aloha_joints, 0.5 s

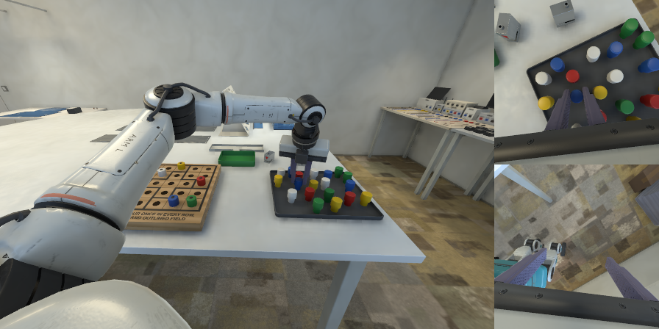R joints 2 139 25 95 -36 104 -158, 328 -339 275, 0 0 -100, 0 -100 0, 128. L joints 115 37 -116 75 -86 75 60, 632 308 44, 31 14 -94, 42 -91 0, 26. Torso joints 378. Base. Head 45 28. Camera 135 64 376, 63 62 -46, 70 -71 0
[2.001, 0.653, -2.019, 1.306, -1.500, 1.311, 1.047, 0.21, 0.043, 2.432, 0.431, 1.652, -0.634, 1.821, -2.752, 1.00, 0.378, 0.000, 0.000, 0.000, 0.779, 0.483]

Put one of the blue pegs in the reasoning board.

[2.047, 0.659, -1.996, 1.284, -1.475, 1.372, 1.008, 0.13, 0.044, 2.432, 0.431, 1.653, -0.633, 1.821, -2.751, 1.00, 0.378, 0.000, 0.000, 0.000, 0.779, 0.483]
